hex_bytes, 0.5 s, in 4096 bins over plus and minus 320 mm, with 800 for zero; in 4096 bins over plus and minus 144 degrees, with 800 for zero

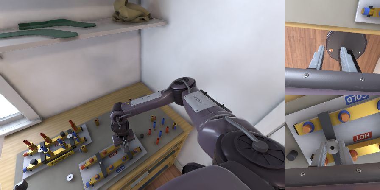R -99 683 313, 0 100 0, -92 0 -39, 26. L -306 580 10, 0 100 0, 82 0 57, 33. Base. Camera 765, 0 67 74, 100 0 0

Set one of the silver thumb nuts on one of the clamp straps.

7FE8028077FF806B4AFEE800800800800800800B3E800800800
